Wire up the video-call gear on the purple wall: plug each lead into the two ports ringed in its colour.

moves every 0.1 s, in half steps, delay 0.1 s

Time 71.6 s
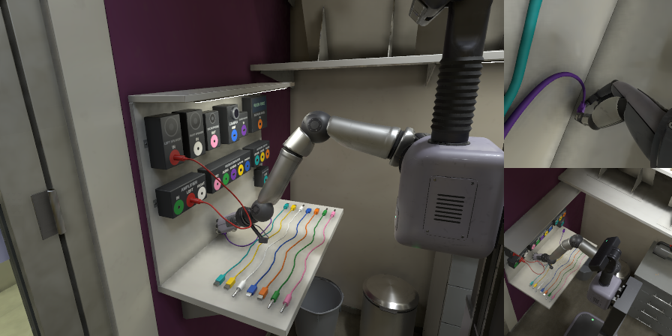C517 R470627483476562575405500470006t512526604i513552606m505537556r492534551e544537462

hold
hold
hold
R513476493500496500500t501508498i501492498
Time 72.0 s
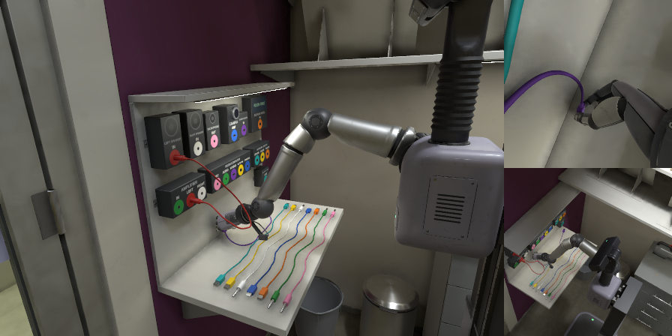C517 R470625483476562575405500470006t513526605i513553606m506537555r492535550e544535462

R527454488500490500500i501491497r500500499
R543438488498478500500
R557434489496468500500m500501499
R563432491496460500500i501492498r500501499e586436572
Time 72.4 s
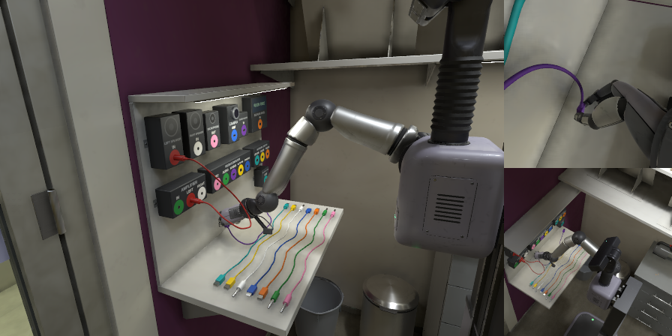C517 R473620482472562573407500464006t513526605i513552606m506537555r492535549e547530463

R563428491494456501500t501510497i501491497
R557422493496452504500t501511497i501490497m500500499
R555416493496452506500t501513496i502488496r500500499
R559414495497450506500t501514495i502486495m500500499
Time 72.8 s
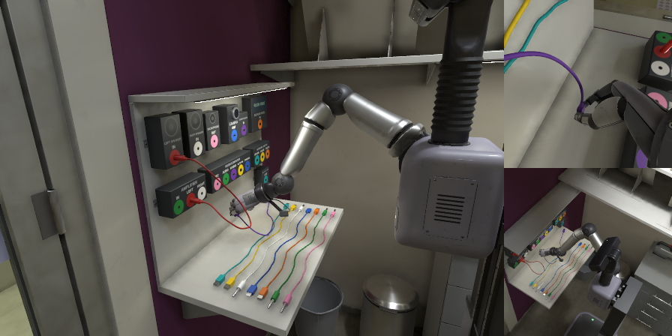C517 R482609481455563563417498444006t513526605i513552606m506538554r492536548e561520475

R566416498499450506500t501515495i502485495m500500499
R570418498502450504500t501516494i502483494
R568418500502450502500m500500499
R560414499504452498500
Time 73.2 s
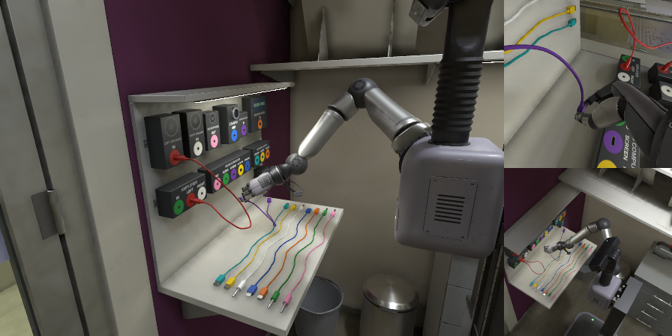C517 R491596480439562549435495424006t513527604i513552606m506538553r492536547e582517487

R546410500504456496500
R520416506504468496500
R493428513502480496500
R483452513t502514496i503486495
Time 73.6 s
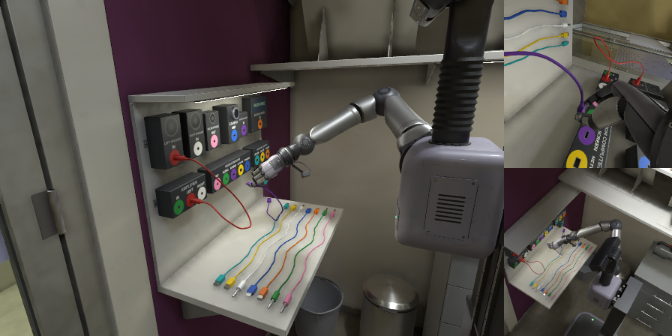C517 R497583480430562535453497412006t512527604i513552606m506538553r492536547e604525495

R483472509t501512497i502487496
Rt501507498i501492498
R498494500t501508498
Rm500500501
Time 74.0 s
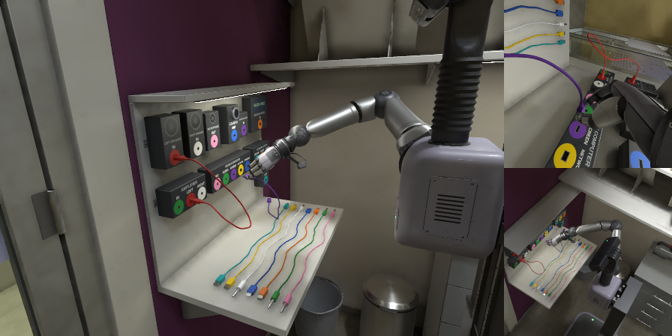C517 R495579482430563534455498411006t512526605i513552606m506538553r492536547e605527496

hold
hold
R489498507498496496500
R480496518497492492500
R474496528493490487500
